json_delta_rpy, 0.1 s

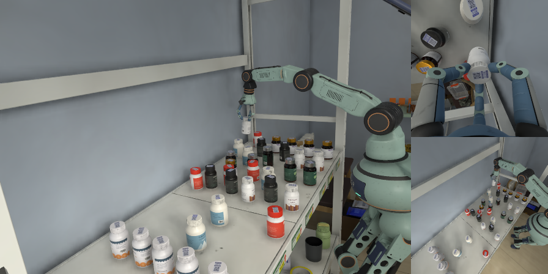R 528 -479 210, 12 -11 -99, 48 -86 15, 37, tips 0 -27 145, 23 13 145, -23 13 145. Base. Camera 588 1271 601, 11 -96 -27, -99 -9 -8

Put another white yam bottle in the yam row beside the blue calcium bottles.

{"arm": {"position": {"x": 3.6, "y": 17.0, "z": 6.9}, "rotation": {"roll": 1.7, "pitch": 0.2, "yaw": -8.2}, "grip": 0.16}}
